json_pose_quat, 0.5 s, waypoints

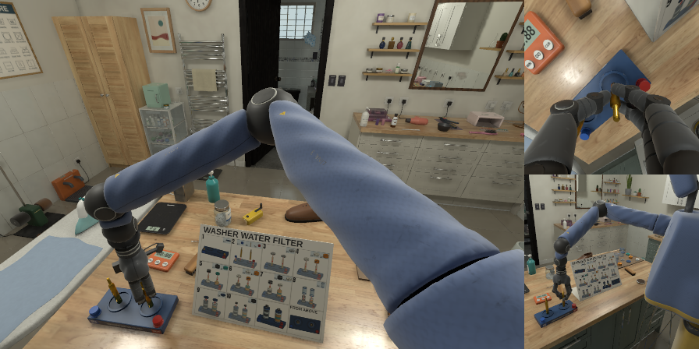R 679 214 107, 0 1 -100, -95 -32 0, 0, tips 0 -12 176, 15 8 177, -15 14 177. Base. Camera 147 -24 801, 83 -22 -51, -25 -97 0
{"arm": {"position": [0.679, 0.214, 0.107], "rotation": [0.003, -0.813, 0.582, 0.003], "gripper": 0.000, "thumb": [0.000, -0.012, 0.176], "index": [0.015, 0.008, 0.177], "middle": [-0.015, 0.014, 0.177]}, "base": [0.000, 0.000, 0.000]}

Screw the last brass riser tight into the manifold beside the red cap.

{"arm": {"position": [0.677, 0.209, 0.107], "rotation": [0.003, -0.444, 0.896, 0.001], "thumb": [0.000, -0.005, 0.174], "index": [0.015, 0.006, 0.176], "middle": [-0.015, 0.010, 0.176]}}
